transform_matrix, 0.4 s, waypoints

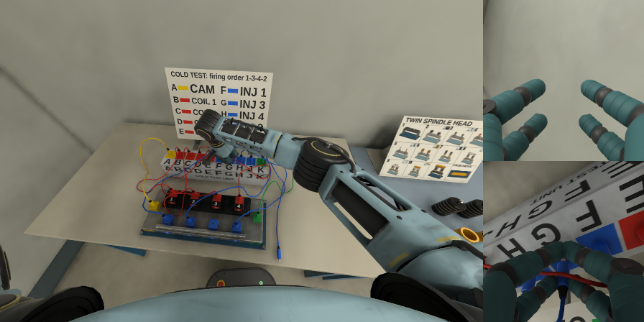R 547 42 955, 22 -16 -96, 58 81 0, 0, tips 19 -5 129, 19 5 130, -19 11 131, -19 -12 131. L 498 411 1521, 65 -14 75, 61 -49 -62, 30, tips 19 23 131, 19 -24 131, -19 -24 131, -19 23 131. Base. Head -2 52. Camera 129 0 1470, 61 -2 -79, -4 -100 0
right matrix: -0.781 0.583 0.224 0.547 0.560 0.812 -0.164 0.042 -0.278 -0.003 -0.961 0.955; gripper: 0.000; thumb: 0.019 -0.005 0.129; index: 0.019 0.005 0.130; middle: -0.019 0.011 0.131; ring: -0.019 -0.012 0.131
left matrix: -0.451 0.612 0.650 0.498 -0.861 -0.490 -0.135 0.411 0.236 -0.620 0.748 1.521; gripper: 0.030; thumb: 0.019 0.023 0.131; index: 0.019 -0.024 0.131; middle: -0.019 -0.024 0.131; ring: -0.019 0.023 0.131
base: 0.000 0.000 0.000
head: -0.036 0.909

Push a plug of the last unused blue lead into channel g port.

right matrix: -0.781 0.583 0.222 0.546 0.560 0.812 -0.163 0.043 -0.276 -0.003 -0.961 0.950; thumb: 0.019 0.020 0.113; index: 0.019 -0.031 0.099; middle: -0.019 -0.032 0.098; ring: -0.019 0.031 0.098
left matrix: -0.451 0.612 0.649 0.498 -0.861 -0.490 -0.136 0.411 0.235 -0.621 0.748 1.521; gripper: 0.031; middle: -0.019 -0.023 0.131
head: -0.034 0.909
